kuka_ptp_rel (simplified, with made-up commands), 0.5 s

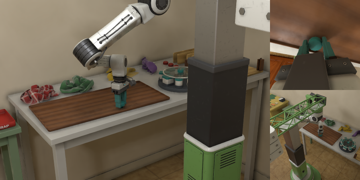R joints -93 65 134 120 -44 -71 -75, 524 82 30, -1 0 -100, 50 -87 0, 41. Torso joints 607. Base. Camera -1069 922 810, 80 -47 -37, -51 -86 -3

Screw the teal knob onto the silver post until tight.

PTP_REL {A1 0.07, A2 -0.08, A3 -0.78, A4 1.55, A5 -0.10, A6 -1.40, A7 -1.23}
GRIP(27.0)
